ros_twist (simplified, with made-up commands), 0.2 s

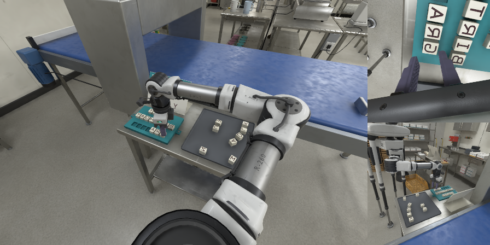R 691 100 59, 1 0 -100, 100 -2 1, 33. Base. Head 2 46. Camera 251 3 559, 70 2 -72, 3 -100 0

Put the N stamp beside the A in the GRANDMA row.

twist: {linear: {x: -0.104, y: -0.223, z: 0.011}, angular: {x: 0.02, y: -0.01, z: 1.50}}
gripper: {position: 0.033}
cmd_vel: {linear: {x: 0.000, y: 0.000}, angular: {z: 0.00}}
head: {pan: 0.00, tilt: 0.00}
